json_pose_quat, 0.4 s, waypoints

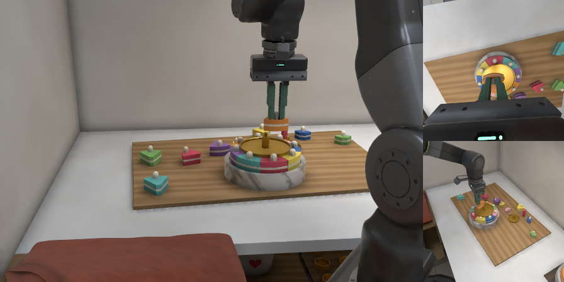R 428 -274 169, 0 0 -100, 78 62 0, 11. Base. Camera -46 599 462, 56 -76 -34, -80 -59 0
{"arm": {"position": [0.428, -0.274, 0.169], "rotation": [0.001, -0.435, -0.900, 0.001], "gripper": 0.011}, "base": [0.000, 0.000, 0.000]}

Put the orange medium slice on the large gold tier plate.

{"arm": {"position": [0.431, -0.263, 0.164], "rotation": [0.000, -0.380, -0.925, -0.003], "gripper": 0.000}}
